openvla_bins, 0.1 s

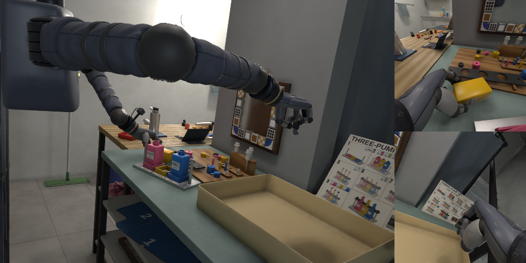R 274 -1 887, 28 88 37, 89 -39 25, 0, tips 21 44 80, 18 47 124, 6 44 75, -10 40 66, -22 39 60. L -181 90 1407, 45 89 -6, -46 17 -87, 44, tips 15 -19 124, 23 -77 125, 6 -77 125, -10 -40 59, -21 -40 54. Base. Camera 456, 12 -97 -22

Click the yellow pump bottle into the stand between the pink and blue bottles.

128 128 128 128 128 128 0 128 128 128 128 128 128 128 128 128 128 128 128 128 128 128 129 120 126 129 129 129 76 128 128 128 128 128 128 128 128 128 128 128 128 128 128 128 128 128 128
